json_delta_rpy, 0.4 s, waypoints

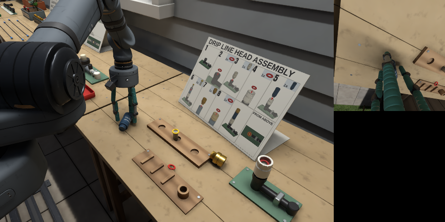R 535 103 25, -14 -6 -99, 79 -60 -7, 64. Base. Camera 45 -420 557, 67 46 -59, 55 -83 -2

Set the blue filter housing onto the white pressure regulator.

{"arm": {"position": {"x": 0.3, "y": -0.3, "z": -3.5}, "rotation": {"roll": 0.4, "pitch": -0.4, "yaw": 0.0}, "grip": 0.26}, "base": {"forward": 0.1, "left": 0.2, "turn_left": 0.0}}
